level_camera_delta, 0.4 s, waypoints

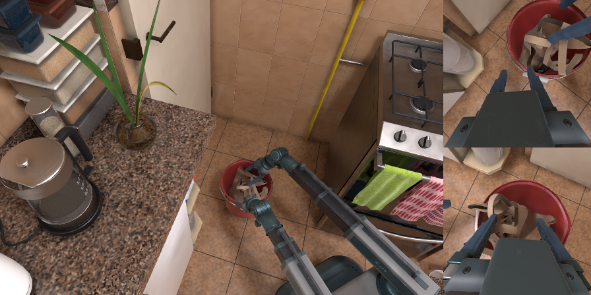R 168 1364 804, -52 86 -1, -1 0 100, 80. L 125 1355 656, -25 82 51, 90 0 43, 40. Camera 1717, 2 81 59, 100 -2 0

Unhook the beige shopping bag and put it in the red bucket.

R495533500500500451500
